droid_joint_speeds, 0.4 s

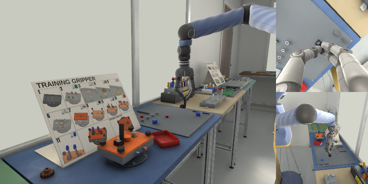R joints 126 56 -129 123 -76 13 -62, 608 -381 108, -4 -4 -100, -83 -56 6, 0, tips 0 -11 176, 15 7 176, -15 10 179. Torso joints 664. Base. Camera 185 646 342, 59 -79 -19, -80 -60 -1

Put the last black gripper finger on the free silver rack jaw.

[-0.11, -0.33, 0.20, 0.11, 0.14, 0.10, 1.13, 1.00, 0.000, 0.000, 0.000, 0.000, 0.000, 0.000, 0.000, 0.000, 0.000, 0.002, 0.000, 0.000, -0.002]
